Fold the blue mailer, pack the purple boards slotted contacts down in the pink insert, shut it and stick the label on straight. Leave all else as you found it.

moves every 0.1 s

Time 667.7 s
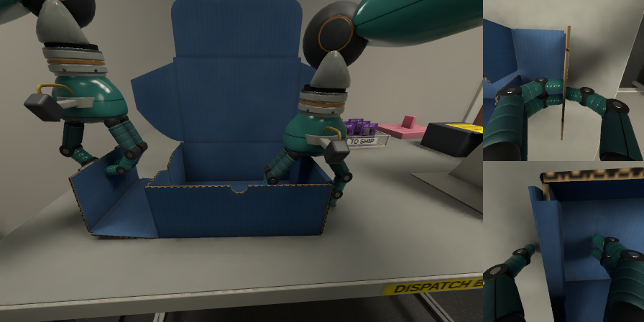C525 R526549318496600501400496497086t500447646i512551647m488551647e591469284 L445538319498600500400498497000t500509627i512494629m488494629e391486271 E500525

Ri500497501 L512484501500500504500
Rm500508500 L514484501500500504500
L516484501500501504500e515487512
L517485501499501504500e515481513
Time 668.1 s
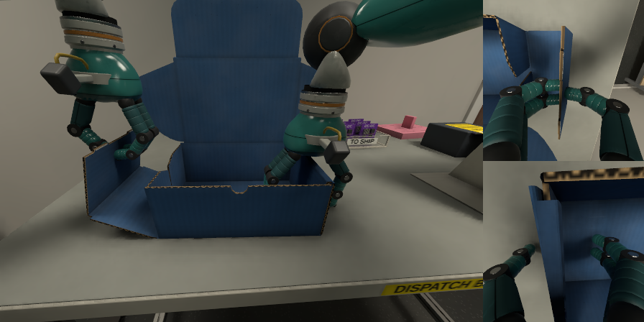C525 R526549318496600501400496497087t500447646i512551647m488551647e591469284 L450531319491600500400491498000t500509628i512493630m488494630e397482276 E500525

L519486501499500504500e516479513
Rm500508500 L521489501500500503500t500487491i500512492m500512492e517480512
L522490501500500503500e519480511
Ri500497500 L522492500500500503500e521481511
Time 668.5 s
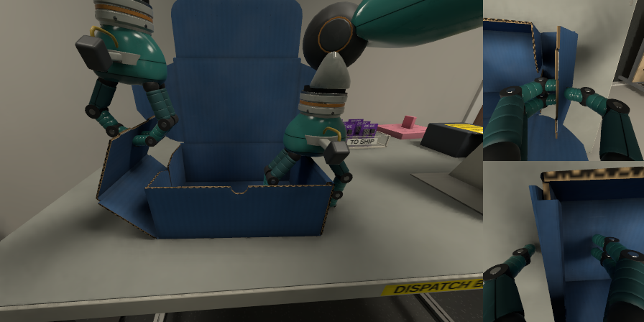C525 R526550318496600501400496497087t500447646i512551647m488551647e591469284 L459525319484599500401484497000t500510628i512493631m488493631e404473281 E500525

L523495500500500503500e522482511
L525497500499500503500e524483511
L526498500499500503500e526487510
Rm500508500 L525500500500501503500
